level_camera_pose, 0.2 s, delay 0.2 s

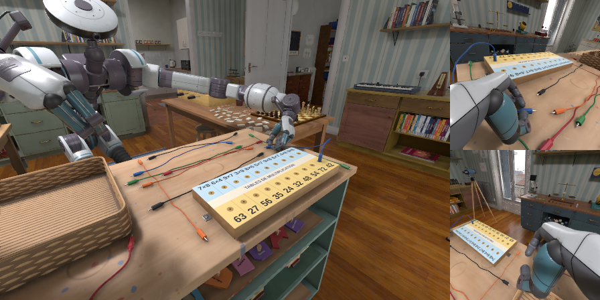R -260 129 379, 28 88 39, 81 0 -58, 11, tips 24 36 133, 26 81 135, 8 54 93. L 196 370 832, -62 77 -16, -28 -2 96, 0, tips 24 -47 133, 26 -78 135, 9 -56 79. Camera 372, -1 41 91, 100 2 0
R435532345528588539581500442011t500500500i500500500m500500500 L549593458438577484472498596000t500500500i500500500m500500500

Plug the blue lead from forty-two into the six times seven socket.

L549593458438577484472498596011t500511500i500498500m500502511
